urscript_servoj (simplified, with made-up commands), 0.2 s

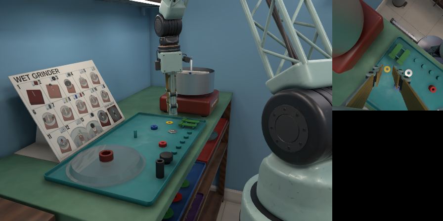R joints 44 29 117 -5 35 -70, 489 -461 71, -5 -2 -100, -51 86 0, 38. Torso joints 22. Base. Camera 118 536 408, 35 -88 -31, -93 -37 0
servoj([0.7621, 0.5122, 2.0393, -0.0876, 0.6102, -1.2284])
rq_move(200)
set_torso([0.022])
set_base([0.000, 0.000, 0.0000])

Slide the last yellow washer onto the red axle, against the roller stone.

servoj([0.7620, 0.5260, 2.0449, -0.0904, 0.5911, -1.2221])
